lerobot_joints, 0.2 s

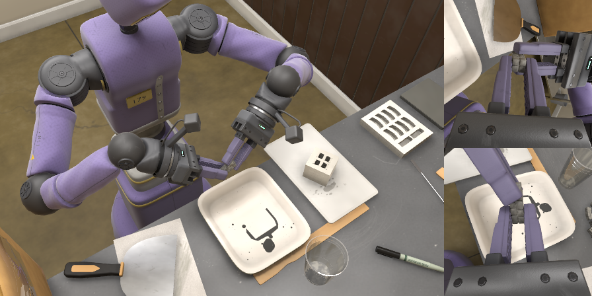R joints 72 37 -43 119 -105 63 -10, 414 9 173, 42 79 -45, 91 -33 26, 12. L joints 75 46 -41 111 -82 64 41, 415 37 184, 30 -83 -47, -41 -56 72, 12. Torso joints 226. Camera 779 -209 835, -50 31 -81, 53 85 0
{"right_j1.pos": 72.2, "right_j2.pos": 37.5, "right_j3.pos": -42.5, "right_j4.pos": 119.2, "right_j5.pos": -105.2, "right_j6.pos": 63.0, "right_j7.pos": -9.6, "right_grip.pos": 18, "left_j1.pos": 75.3, "left_j2.pos": 46.2, "left_j3.pos": -41.0, "left_j4.pos": 111.4, "left_j5.pos": -82.2, "left_j6.pos": 63.9, "left_j7.pos": 41.4, "left_grip.pos": 18, "t1.pos": 225.7}

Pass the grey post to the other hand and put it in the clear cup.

{"right_j1.pos": 72.0, "right_j2.pos": 37.5, "right_j3.pos": -42.5, "right_j4.pos": 119.2, "right_j5.pos": -105.2, "right_j6.pos": 62.9, "right_j7.pos": -9.6, "right_grip.pos": 12, "left_j1.pos": 75.4, "left_j2.pos": 46.1, "left_j3.pos": -41.0, "left_j4.pos": 111.3, "left_j5.pos": -82.1, "left_j6.pos": 64.1, "left_j7.pos": 41.5, "left_grip.pos": 13, "t1.pos": 225.7}
